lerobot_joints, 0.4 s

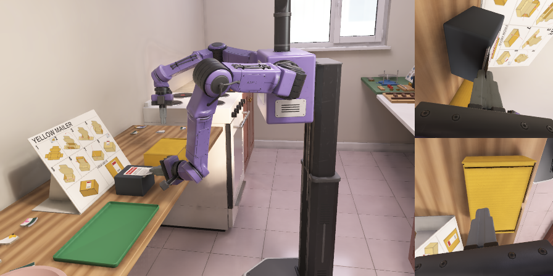R joints 105 42 66 90 -46 -81 -24, 554 -172 1017, 1 21 -98, -100 3 0, 0. L joints 108 33 10 107 -81 71 -114, 544 191 924, 78 -58 -23, 25 -5 97, 1. Torso joints 827. Base. Camera 292 1450 1439, 4 -95 -30, -100 -3 -5
{"right_j1.pos": 105.2, "right_j2.pos": 42.3, "right_j3.pos": 66.1, "right_j4.pos": 89.9, "right_j5.pos": -46.4, "right_j6.pos": -80.8, "right_j7.pos": -24.0, "right_grip.pos": 0, "left_j1.pos": 107.5, "left_j2.pos": 33.3, "left_j3.pos": 10.2, "left_j4.pos": 107.4, "left_j5.pos": -81.2, "left_j6.pos": 70.6, "left_j7.pos": -114.4, "left_grip.pos": 1, "t1.pos": 827.0, "forward.pos": 0.0, "left.pos": 0.0, "turn_left.pos": 0.0}

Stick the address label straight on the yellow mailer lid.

{"right_j1.pos": 105.2, "right_j2.pos": 42.5, "right_j3.pos": 66.1, "right_j4.pos": 90.0, "right_j5.pos": -46.4, "right_j6.pos": -80.8, "right_j7.pos": -23.9, "right_grip.pos": 0, "left_j1.pos": 112.5, "left_j2.pos": 33.6, "left_j3.pos": 8.9, "left_j4.pos": 110.5, "left_j5.pos": -79.9, "left_j6.pos": 68.6, "left_j7.pos": -113.2, "left_grip.pos": 0, "t1.pos": 826.7, "forward.pos": 0.0, "left.pos": 0.0, "turn_left.pos": 0.0}
